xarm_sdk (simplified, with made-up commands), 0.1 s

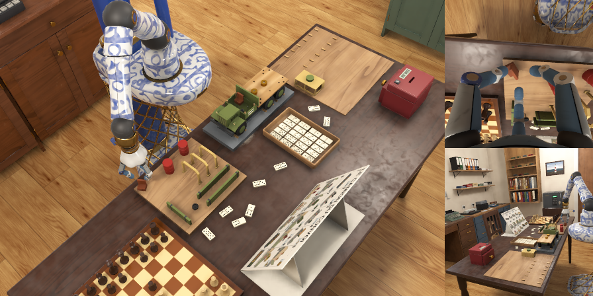R 300 -374 85, 0 0 -100, 47 89 -1, 44, tips 0 -30 147, 26 15 147, -26 15 146. Base. Camera 1156 -804 1398, -42 42 -80, 76 65 -6
arm.set_servo_cartesian([299.7, -373.8, 84.5, -179.6, -0.1, 152.3])
arm.set_gripper_position(261)
arm.move_thumb(0.0, -29.6, 146.6)
arm.move_index(25.8, 14.8, 146.8)
arm.move_middle(-26.1, 15.1, 146.4)
base.move(0.0, 0.0, 0.0)

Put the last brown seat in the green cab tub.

arm.set_servo_cartesian([300.7, -373.9, 75.3, -179.9, -0.2, 151.0])
arm.move_thumb(0.0, -29.7, 146.6)
arm.move_index(25.9, 14.7, 146.8)
